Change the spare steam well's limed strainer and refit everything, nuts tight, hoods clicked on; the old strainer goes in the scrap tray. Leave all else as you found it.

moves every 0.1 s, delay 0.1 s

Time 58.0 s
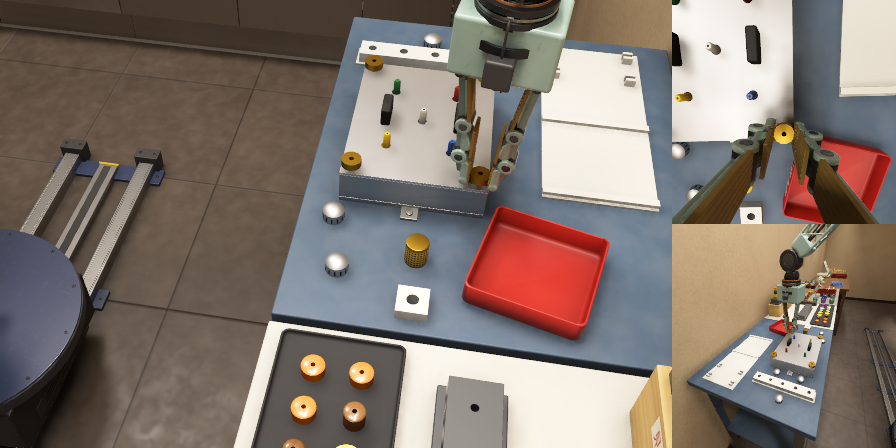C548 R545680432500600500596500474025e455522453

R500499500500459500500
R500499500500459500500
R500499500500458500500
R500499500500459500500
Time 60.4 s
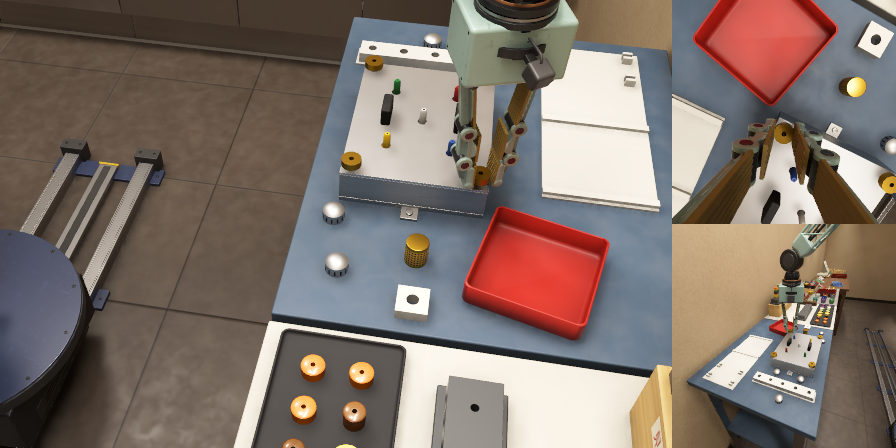C548 R545679432500600500402500478025e454522453

R500498500500459500500
R500498500500459500500
R500497500500459500500
R500497500500469500500
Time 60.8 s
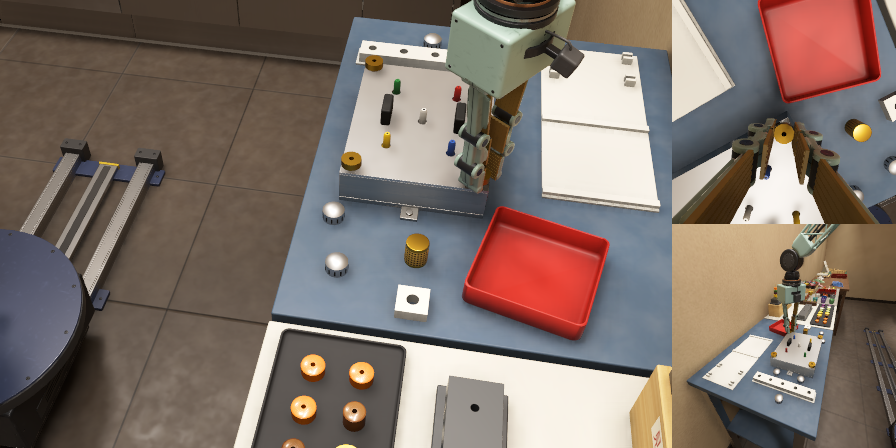C548 R545679432500600500432500427025e454522453

R500497500500485500500
hold
hold
R500499500500500500510
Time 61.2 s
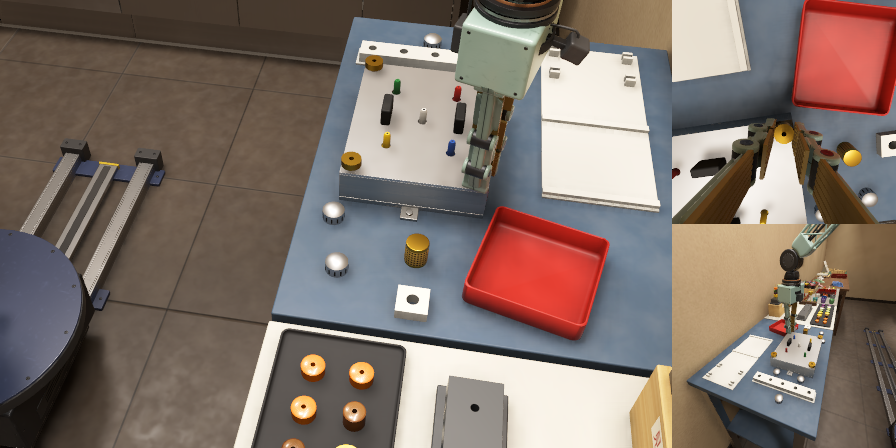C548 R545679432500600500455500411025e454522453

R500500500500503500500
R500500500500517500500
R500500500500532500500
R500500500500540500500
R500500500500542500500
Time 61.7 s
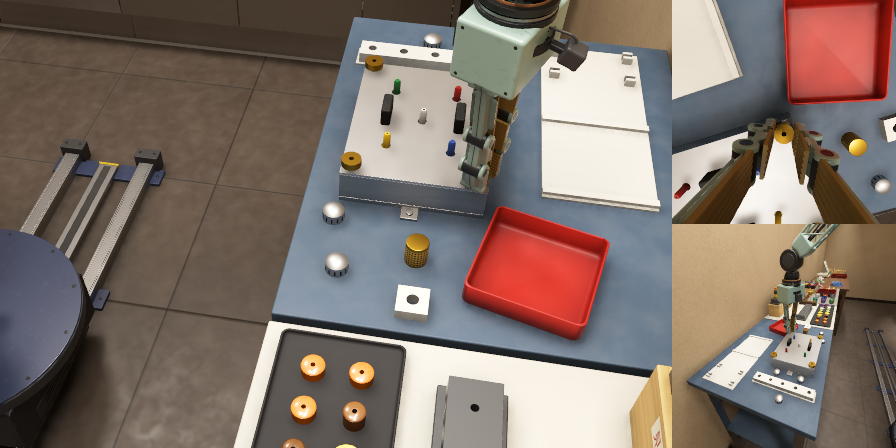C548 R545679432500600500430500428025e455522453

R500500500500542500500
R500500500500542500500
R500500500500541500500
R500500500500541500500
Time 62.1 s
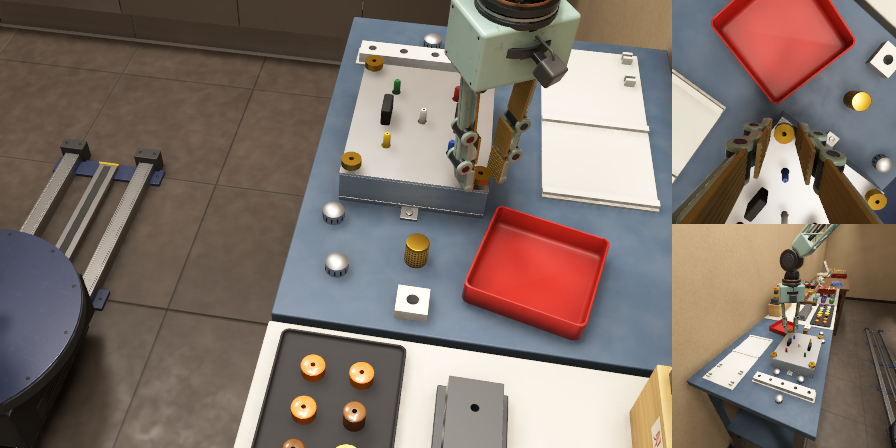C548 R545679432500600500403500474035e454522453

R500500500500541500500
R500500500500541500500
R500500500500541500500
R500500500500541500500
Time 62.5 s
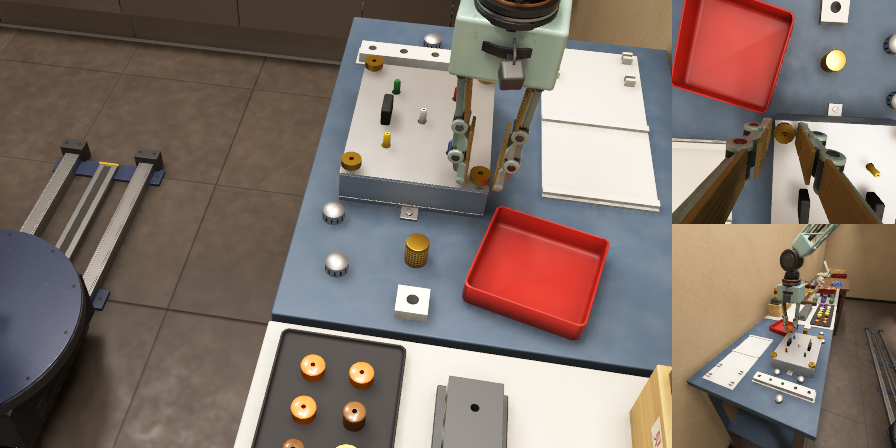C548 R545679432500600500406500534035e454522453

R500500500500542500500
R500500500500542500500
R500500500500541500500
R500500500500541500500
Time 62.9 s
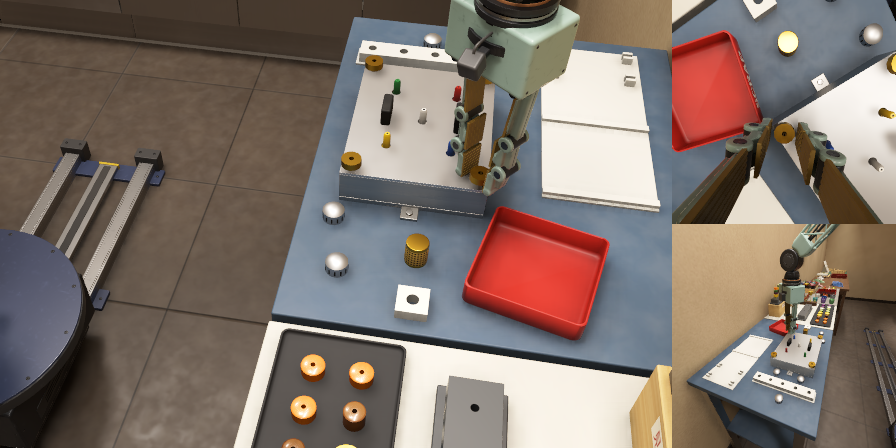C548 R545679432500600500442500581035e454522453

R500500500500541500500
R500500500500541500500
R500500500500541500500
R500500500500541500500
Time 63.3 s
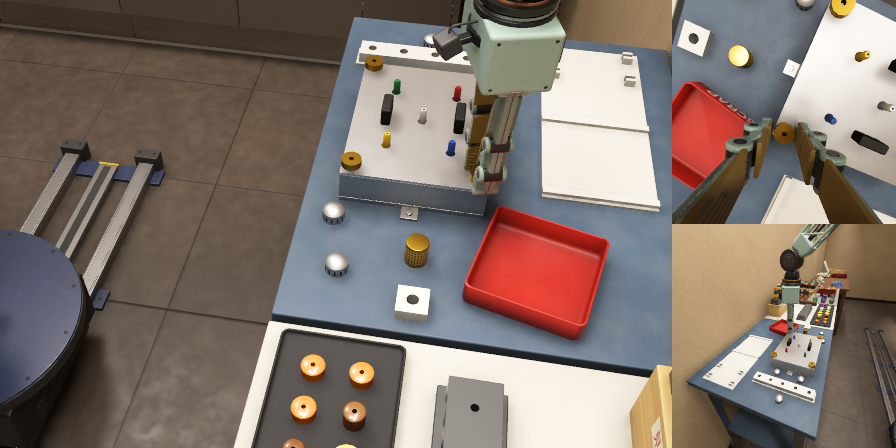C548 R545679432500600500498500600035e454522453

R500500500500541500500
R500500500500541500500
R500500500500541500500
R500500500500541500500
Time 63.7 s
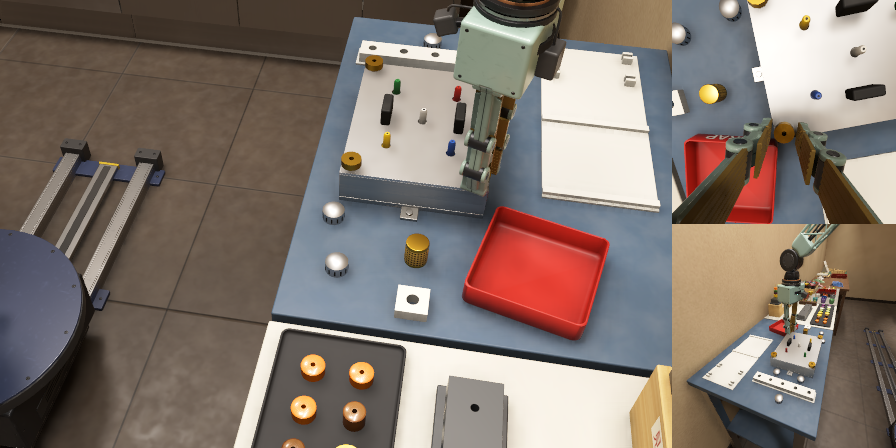C548 R545679432500600500561500579035e454522453

R500500500500541500500
R500500500500541500500
R500500500500542500500
R500500500500542500500
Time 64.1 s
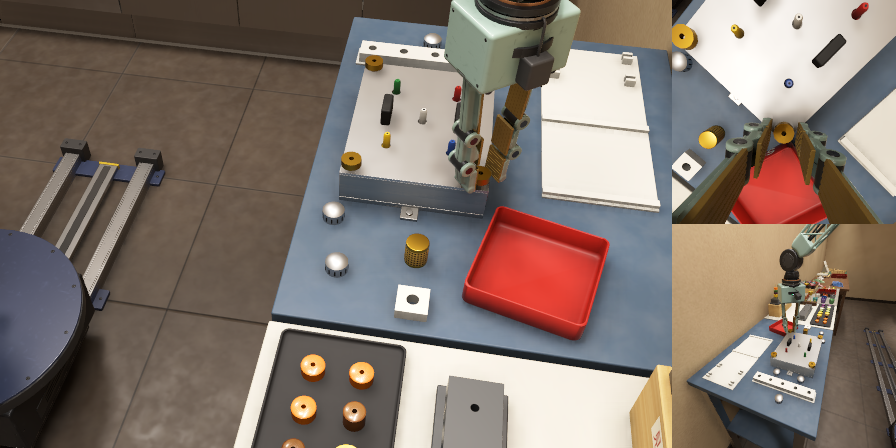C548 R545679432500600500593500538035e455522453

R500500500500541500500
R499500500500541500500
R499500500500541500500
R500500500500541499500
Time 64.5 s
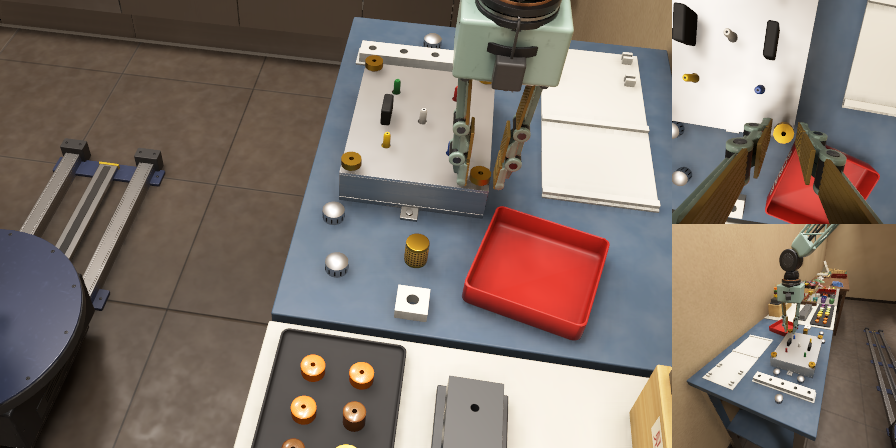C548 R545679432500600500598500478035e455522453

R501500500500541499500
R500500500500541500500
R500500500500541500500
R500500500500541500479
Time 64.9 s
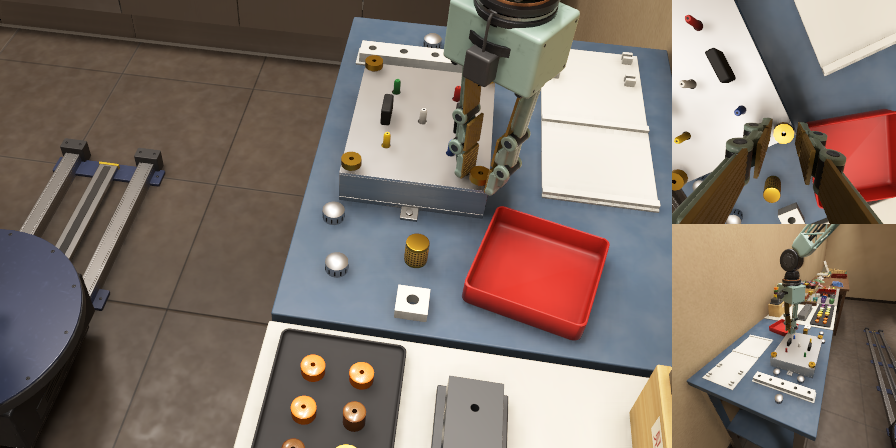C548 R545679432500600500568500427035e454522453

R500500500500531500500
R500501500500515500500
hold
hold
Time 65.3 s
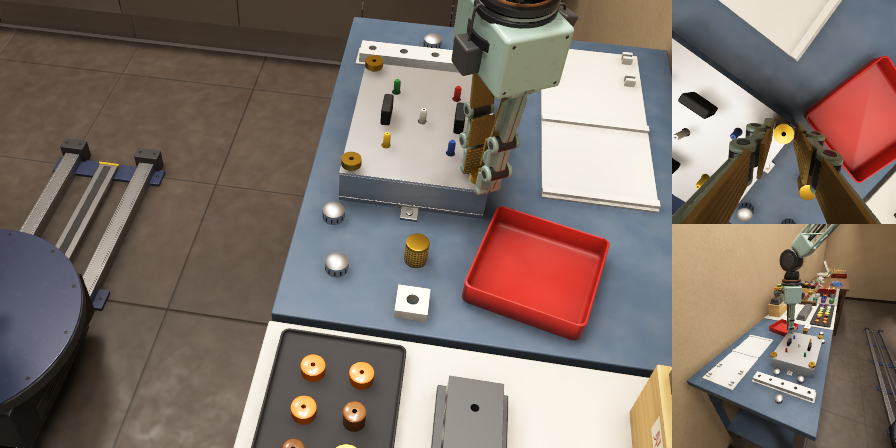C548 R545680432500600500530500405027e455522453

hold
hold
hold
R500499500500483500500
R500499500500465500500
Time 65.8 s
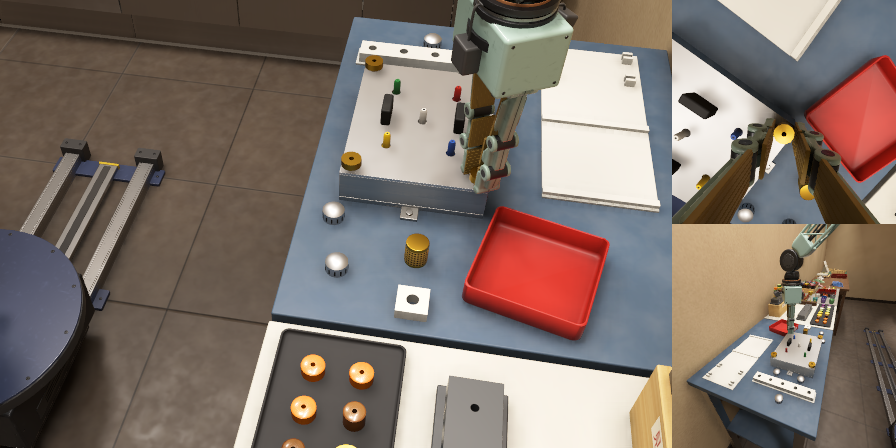C548 R545680432500600500533500405027e455522453

R500499500500458500500
R500499500500458500500
R500499500500458500500
R500499500500458500500
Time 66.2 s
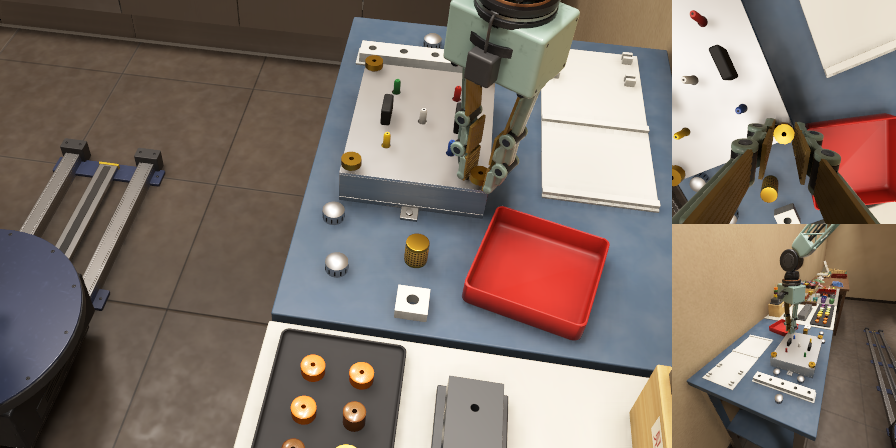C548 R545680432500600500581500441027e454522453

R500499500500458500500
R500499500500458500500
R500499500500458500500
R500499500500458500500
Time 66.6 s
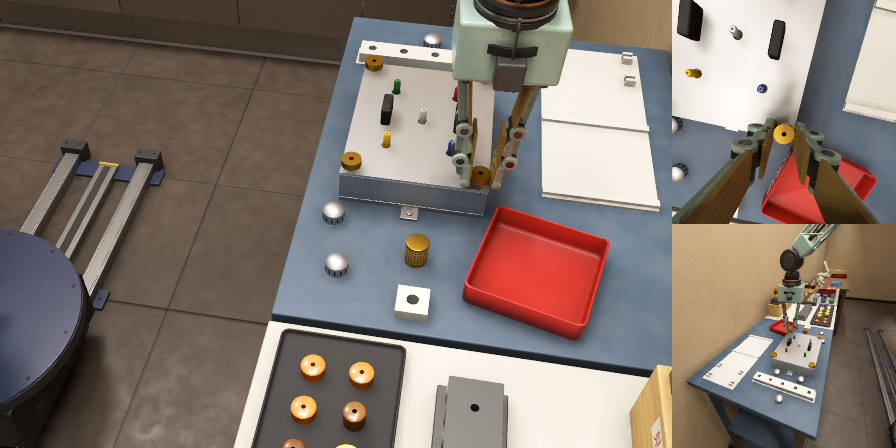C548 R545679432500600500600500498027e454522453

R500499500500458500500
R500499500500458500500
R500499500500458500500
R500498500500458500500
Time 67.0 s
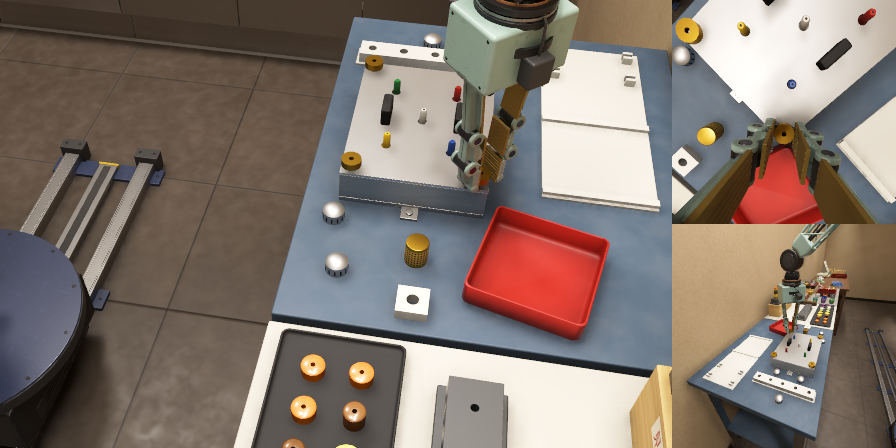C548 R545679432500600500578500563027e454522453

R500498500500458500500
R500498500500458500500
R500498500500458500500
R500498500500458500500
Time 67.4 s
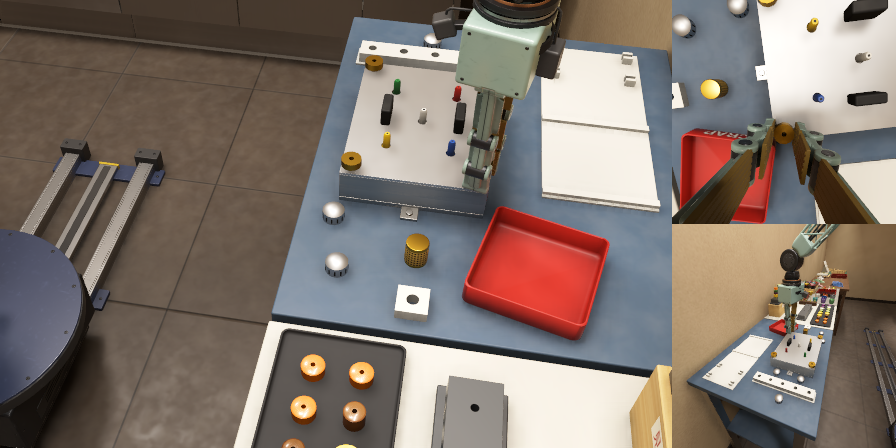C548 R545679432500600500535500594027e454522453

R500498500500458500500
R500498500500458500500
R500498500500458500500
R500498500500458500500
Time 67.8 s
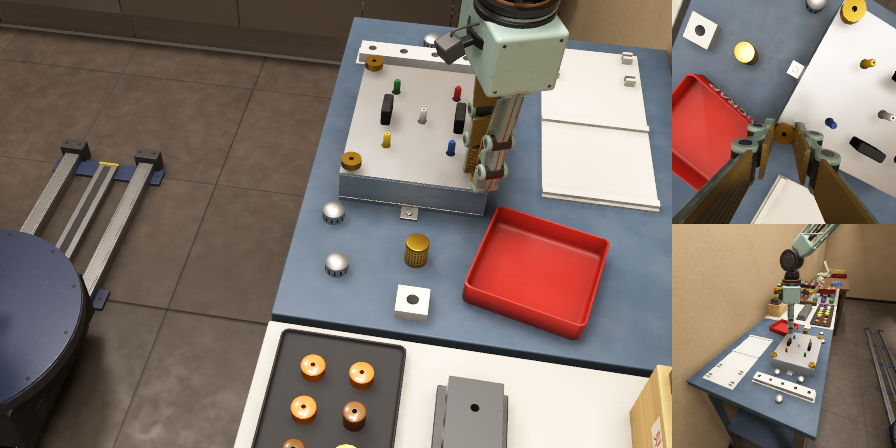C548 R545679432500600500475500597027e454522453

R500498500500458500500
R500498500500458500500
R500498500500458500500
R500498500500458500500
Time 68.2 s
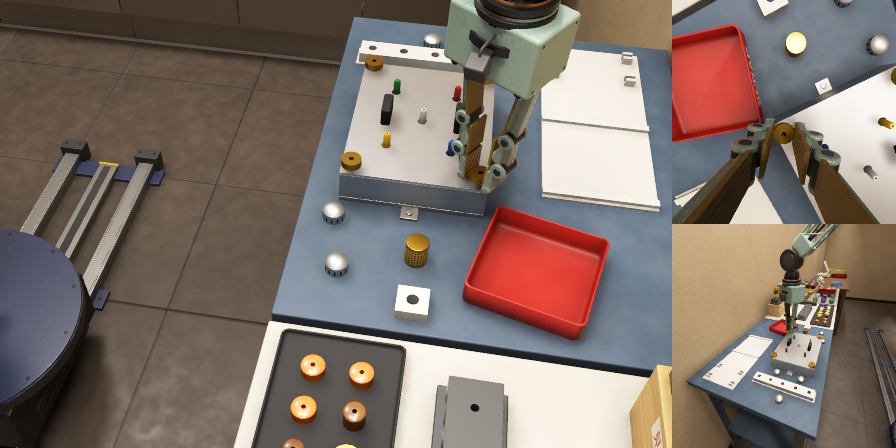C548 R545679432500600500423500564027e454522453

R500498500500458500500
R500498500500458500500
R500497500500458500500
R500497500500458500500
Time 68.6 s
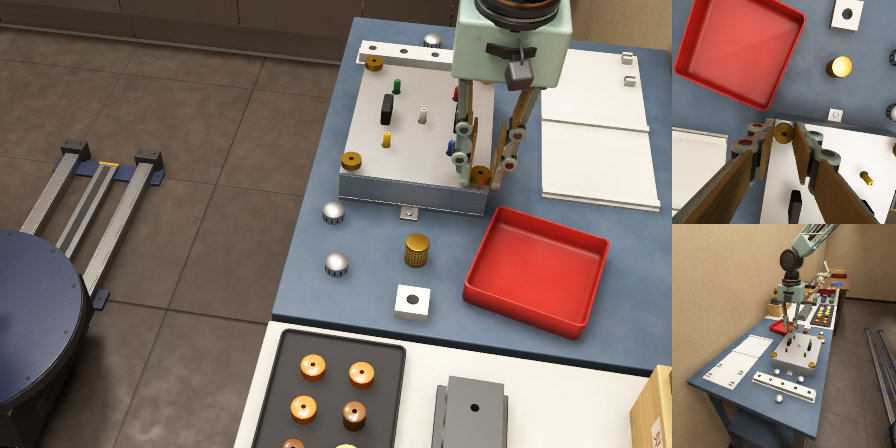C548 R545679432500600500400500501027e454522453

R500497500500458500500
R500497500500458500500
R500497500500458500500
R500497500500459500500
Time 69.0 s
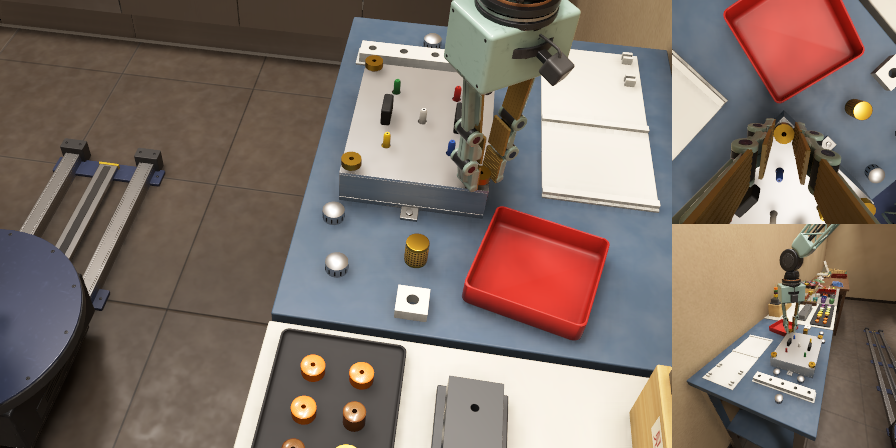C548 R545679432500600500414500449027e454522453

R500497500500460500500
R500498500500473500500
hold
R499501500500499500500
